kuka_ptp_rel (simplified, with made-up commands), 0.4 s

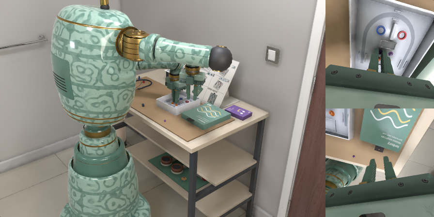R joints 95 60 -104 130 104 -94 -111, 373 -241 150, 0 -1 -100, 52 -85 1, 20. L joints 51 -1 -63 79 78 -122 -72, 446 -39 37, 1 0 -100, 5 -100 0, 7. Torso joints 275. Base. Camera -641 -1323 844, 55 70 -45, 79 -62 -1

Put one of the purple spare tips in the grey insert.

R: PTP_REL {A1 -4.30, A2 -8.51, A3 -2.28, A4 6.29, A5 -7.17, A6 -0.84, A7 5.91}
L: PTP_REL {A1 0.35, A2 0.01, A3 0.04, A4 0.82, A5 1.47, A6 -1.76, A7 1.41}
L: GRIP(16.5)
